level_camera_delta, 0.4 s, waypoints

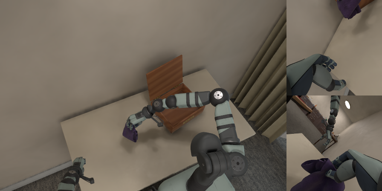R -34 1170 564, -35 93 -13, -87 -37 -32, 7, tips 12 22 105, 18 42 106, 2 42 107, -12 41 104. L -280 1253 369, -1 100 1, 5 1 -100, 45, tips 13 -10 104, 17 -68 105, 4 -68 105, -11 -68 102. Base. Camera 1375, 2 83 55, 100 -3 0

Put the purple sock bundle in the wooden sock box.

R607479620501513494493t506542479i496475485m503485491r501497498 L500500500t500500500i500500500m500500499r500500500 B500500500
